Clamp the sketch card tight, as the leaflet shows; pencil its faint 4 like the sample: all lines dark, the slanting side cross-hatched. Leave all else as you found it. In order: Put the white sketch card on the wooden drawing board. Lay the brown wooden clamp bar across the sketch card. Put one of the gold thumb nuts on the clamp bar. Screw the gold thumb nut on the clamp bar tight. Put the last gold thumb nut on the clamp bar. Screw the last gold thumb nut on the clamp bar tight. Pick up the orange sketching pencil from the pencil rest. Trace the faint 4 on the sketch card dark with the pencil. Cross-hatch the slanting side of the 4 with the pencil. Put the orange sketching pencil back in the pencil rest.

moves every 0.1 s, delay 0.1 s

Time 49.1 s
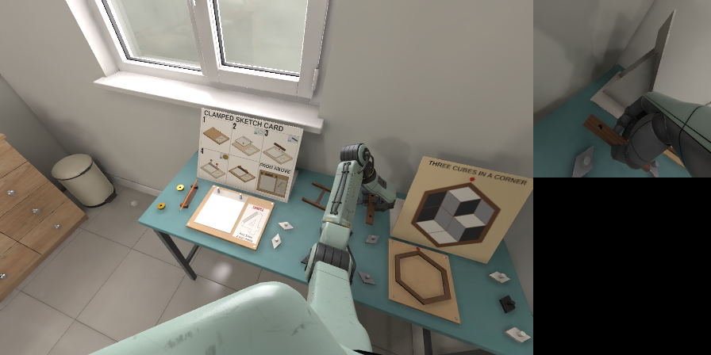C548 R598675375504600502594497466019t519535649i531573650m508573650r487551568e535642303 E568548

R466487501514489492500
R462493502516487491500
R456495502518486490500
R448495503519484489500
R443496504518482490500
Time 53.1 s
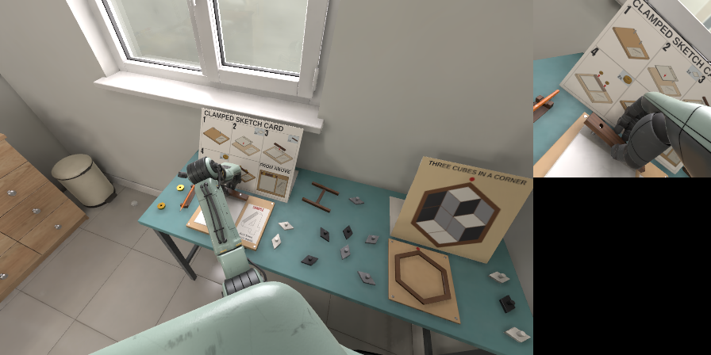C548 R462675394504600501534498594017t519535649i531573650m508569648r487552567e486651291 E568548

R495493497514497484500
R496492498511497488500
R499493500t501516495m500497499
Rt500507498i500498500m500497500
Ri500498500
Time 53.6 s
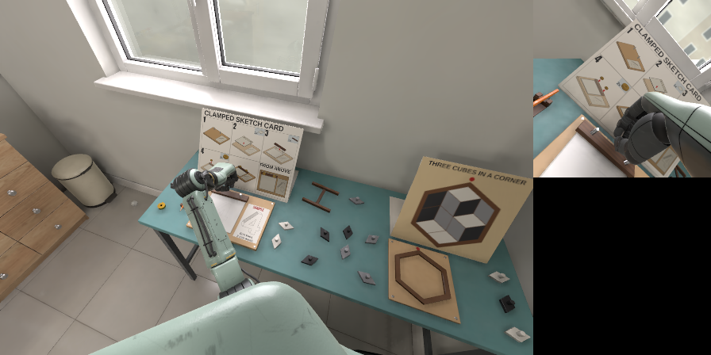C548 R461672394520597515529480594000t521551645i529565648m508565647r487552567e483654286 E568548

Rt499491504i501504502m500503503r500497513
R500499499t499494504i501500502m500501503
Rt499497503m500499502
Rt500503500i500496500m500496500
Rt500506500i500495500
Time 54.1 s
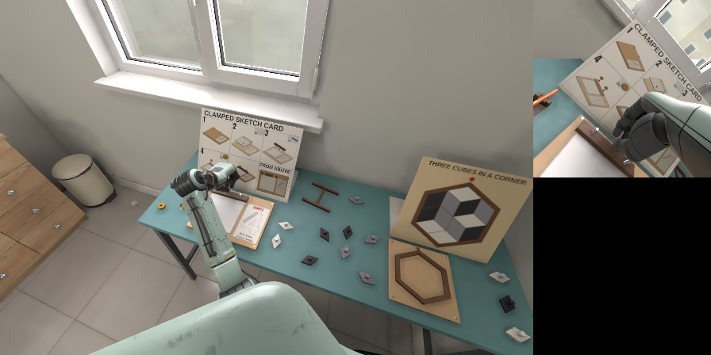C548 R461672394520597514529480594001t519545649i531566650m508564650r487549580e483654286 E568548

Rt501505499i500498499
R500497500t500502499i500500499m500501499r500500499
R500492500t500493499i501511501m500508500
R494486498504499502500t500497500i500503500m500503500r500499500
R480483493513498507500t500494501i500504500m500505501r500500501
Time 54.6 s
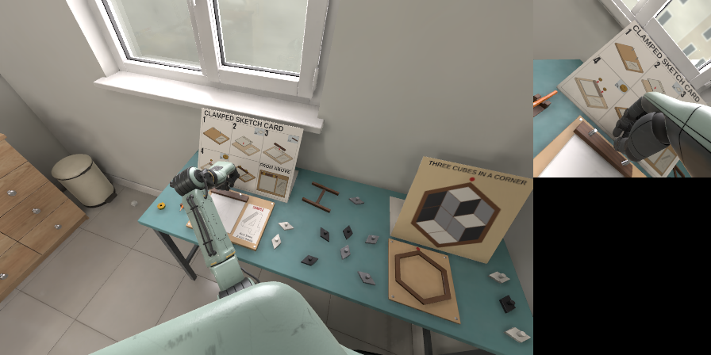C548 R461669394519597515529479594002t519546648i531569650m508567649r487549579e483654286 E568548

R467487489519497511500t500494501i500504500m500506501
R456496486522495514500t500490500i500509500m500510500
R449504485519493515500t500489500i500511500m500511500
R446507486511493514500t500489500i500511500m500511500
R445506488503493511500t500489500i500511500m500510500
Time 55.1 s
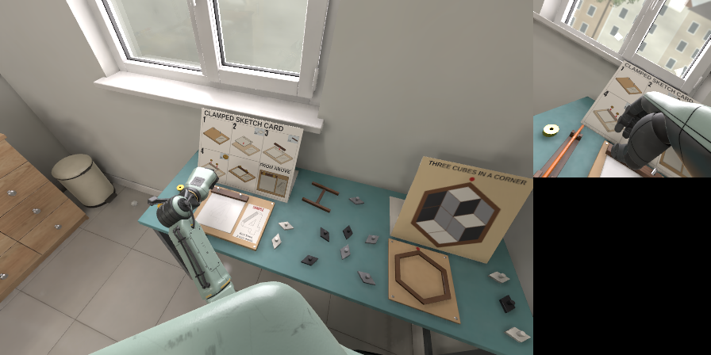C548 R438666389495588547528456585025t519534649i531578650m508579650r487549580e484661272 E568548

R444505490495492506500i500507500m500507500
R446504492488493501500
R449503493482494497500
R453502494479495494500
R461502496480496492500
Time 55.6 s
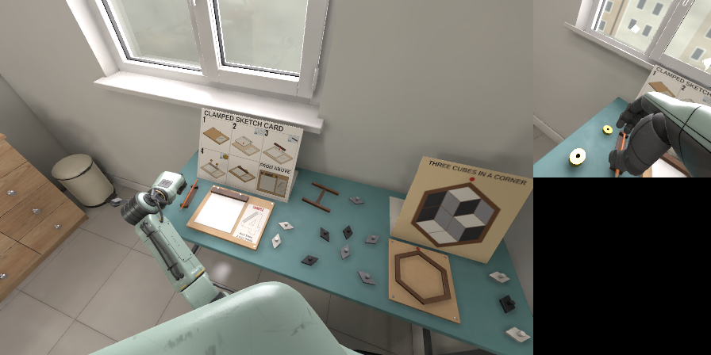C548 R408669384487595528520475595043t519525648i531587650m508587650r487549580e472654278 E568548

R470502497482497491500
R475502497484498492500
R483504498490498495500
R493507499496499498500
R499506500
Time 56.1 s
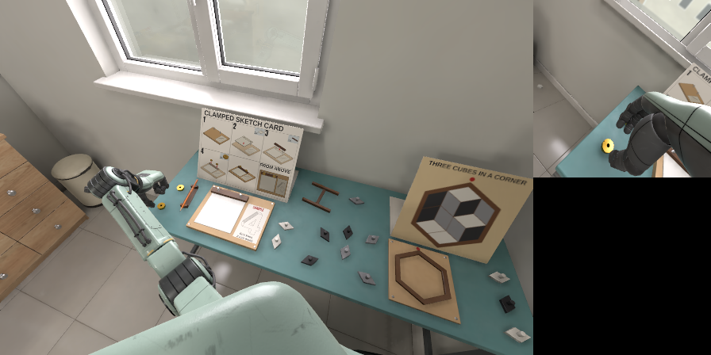C548 R395671381500600500514500599043t519525648i531587650m508587650r487549580e455635291 E568548

R500502500500500500500
hold
hold
hold
R500511502
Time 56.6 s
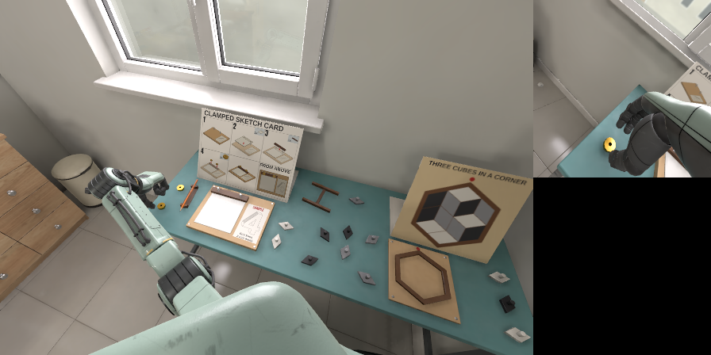C548 R394673381500600500514500599043t519525648i531587650m508587650r487549580e454635292 E568548

R500523503
R500526502
R500522501
R501514500
R501507500
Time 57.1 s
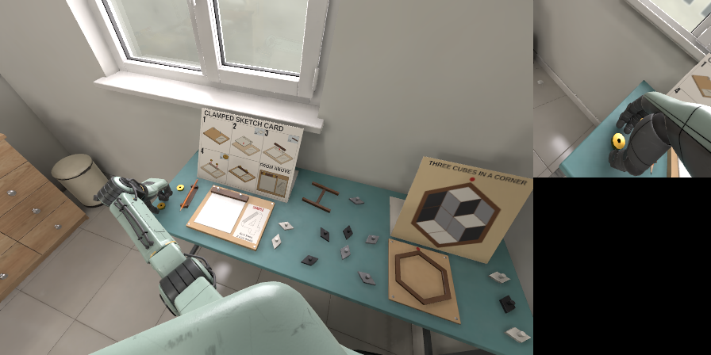C548 R394684382500600500514500599043t519525648i531587650m508587650r487549580e455635291 E568548

R500503500
hold
Rt500502500i500499500m500498500
Rt500506500i500495500m500495500
Rt500505500
Rt500505500i500495500m500495500
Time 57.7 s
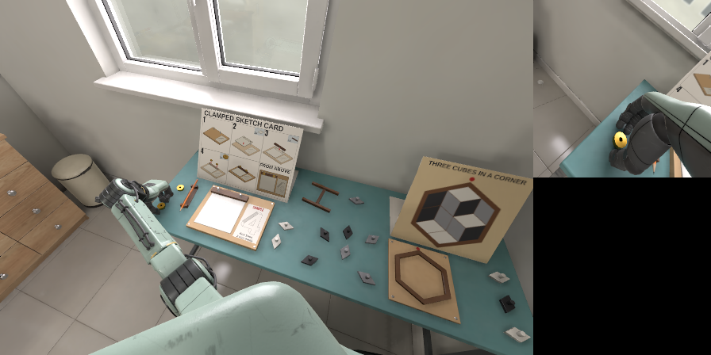C548 R394685382500600500514500599037t519528649i531584650m508584650r487549580e455636291 E568548

Rt500504500i500495500m500495500
Rt500504500i500495500m500495500
Rt500504500i500495500m500495500
Rt500505500i500495500m500495500
Rt500505500i500495500m500495500
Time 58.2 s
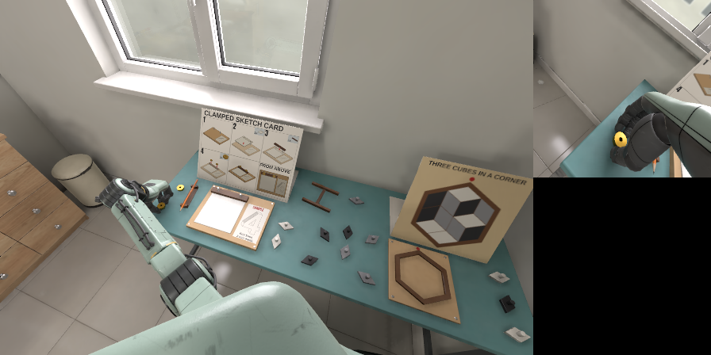C548 R394685382500600500514500599025t519532649i531577650m508577650r487549580e455636291 E568548

Rt500501500i500495500m500500499
Rt500504499i500499500m500498499
Rt501511497i499497499m500495498r500500497
Rt502518495i499494497m500492497r500500496
Rt502519495i498492497m500491497
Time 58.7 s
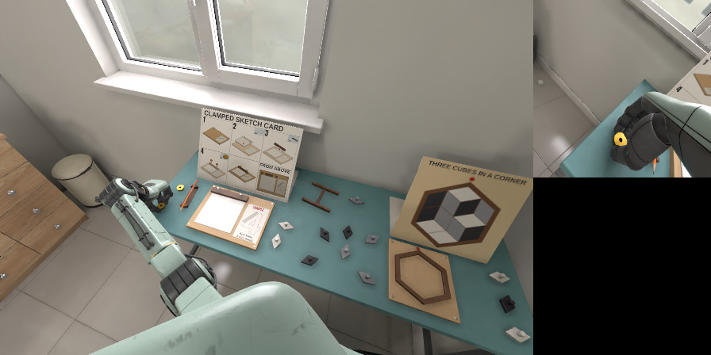C548 R394685382500600500514500599021t519534649i531574650m508575650r487549578e455636291 E568548

Rr500500497
Rm499490497r500500497
R500500500i499492498r500500497
R500497500r500500497
R500494500t501515496i499494498m500492497r500501497
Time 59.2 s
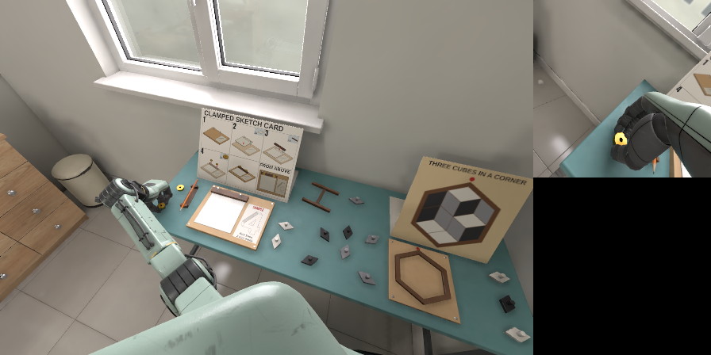C548 R394684382500600500514500599020t519535649i531573650m508575650r487549573e455636291 E568548

R500490500t501513497i499495498m500493497r500501497
R500487500r500501497
R500485500r500501497
R500484500
R500489499
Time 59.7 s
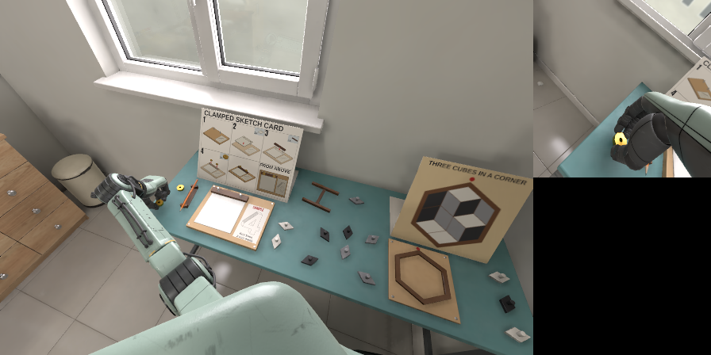C548 R394678382500600500514500599021t519534649i531573649m508575650r487550568e455635291 E568548

Rr500501499
hold
hold
R510488503500492500500
R519478506499484500500
R526482507499478499500t501515496m500492497
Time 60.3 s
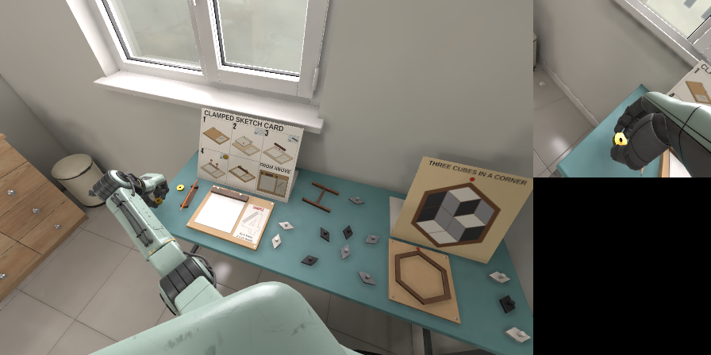C548 R396674382500600500509500600021t519534649i531573649m508575650r487551567e457636292 E568548

R529491508500474498500t501517495i499494498m500491496
R529496508500472497500t501519495i499493498
R528497508500472496500
R527497508500472495500t501518495m499490496
R526497508500472495500
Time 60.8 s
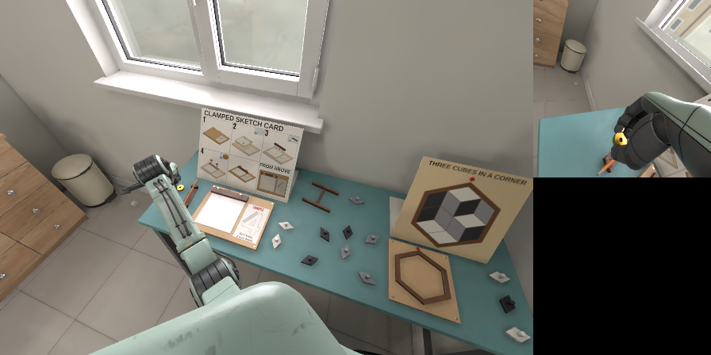C548 R411669386505600501461501592020t519535649i531573650m508575650r487551567e470643294 E568548

R526496507499471495500
R526496507499471495500
R526496508499470495500
R528497507498469496500
R529496508497468498500
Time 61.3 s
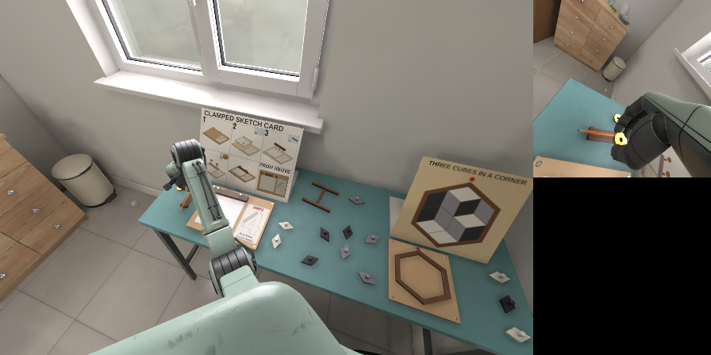C548 R426667391514599506418508557020t519535649i531573650m508575650r487551567e479641302 E568548

R529496508496468499500
R529495508495468501500
R529496508494469502500
R526496508493475504500
R521497507493481505500
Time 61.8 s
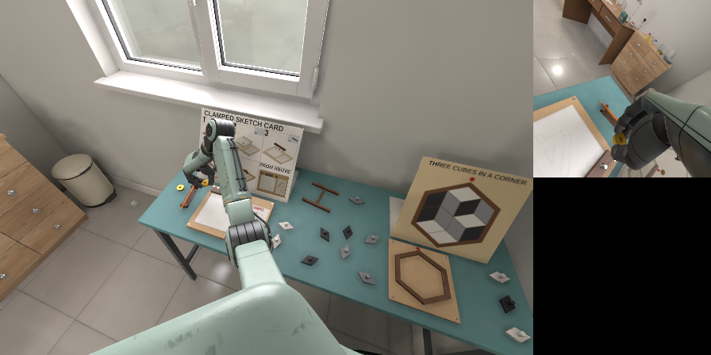C548 R441665395510599507400510499020t519535649i531573650m508575650r487551567e488629316 E568548

R518498506494484505500
R513501503496488504500
R507504501498493503500
R504504500
R501501501t501514496i499494498m500491496
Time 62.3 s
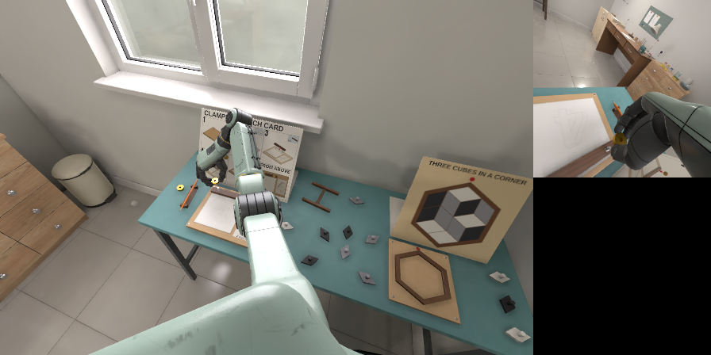C548 R449666397500600500404500471020t519535649i531573650m508575650r487551567e493615326 E568548

R500500500t501512497i499495499m500492497
hold
hold
R501508500
R502515500
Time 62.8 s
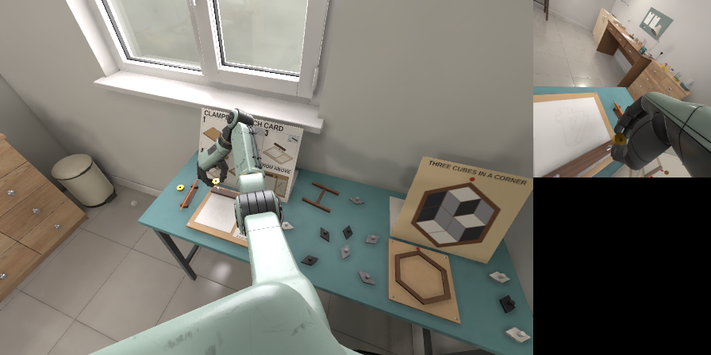C548 R450666397500600500404500471021t519535649i531573650m508575650r487551567e493615327 E568548

R501515499
R500510500501499500500
R500507500
R500506500
R500506500
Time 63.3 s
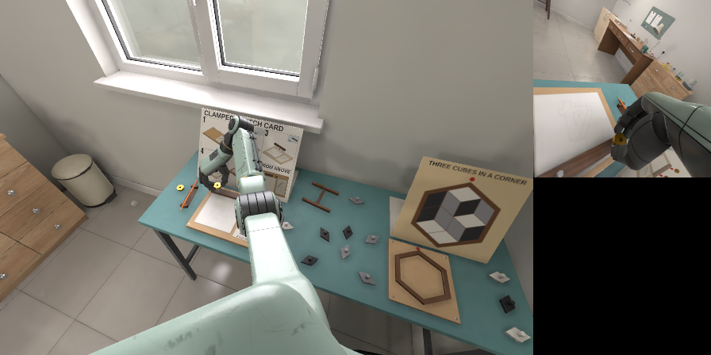C548 R450673397500600500404500470021t519535649i531573650m508575650r487551567e493616326 E568548

R500506500
R500506499
R500504500
R500502500
hold
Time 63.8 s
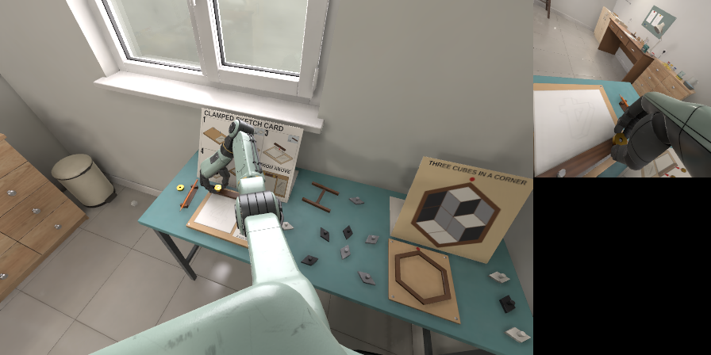C548 R450676397500600500405500470021t519534649i531573650m508575650r487551567e493615326 E568548

hold
R500501500500509500500t501510498i500496499m500494498
R500500500500518500500t500503499i500499499m500498499
R500499500500521500500t500499500i500501500m500501500
R500499500500522500500
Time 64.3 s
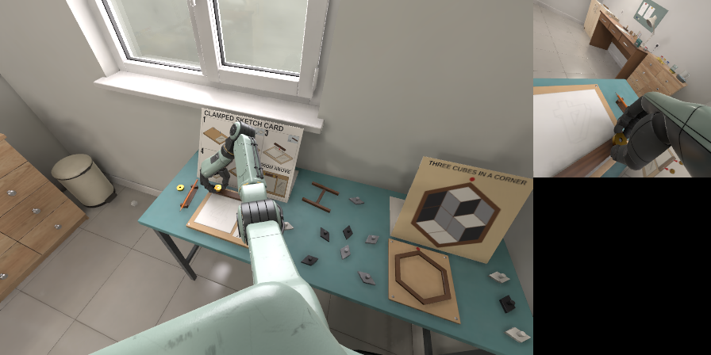C548 R450676397500600500401500483021t519534649i531573650m509575650r487551567e494622323 E568548

R500500500500526500500t500501500m500499500
R500500500500531500500
R500500499500534500500i500499500
R500500499500535500500t501501500
R500501500501536500500
